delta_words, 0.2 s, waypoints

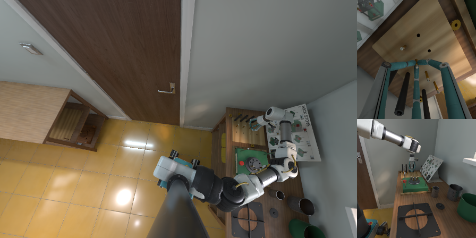R 640 1081 352, 0 100 0, -97 0 -25, 4, tips 0 -8 199, 8 4 199, -7 4 199. Base. Camera 1136, -1 93 37, 100 1 0

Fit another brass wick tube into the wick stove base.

R left 1 up 46 near 5 cw 1 close 4t500507497i491495496m511494496 B500500500
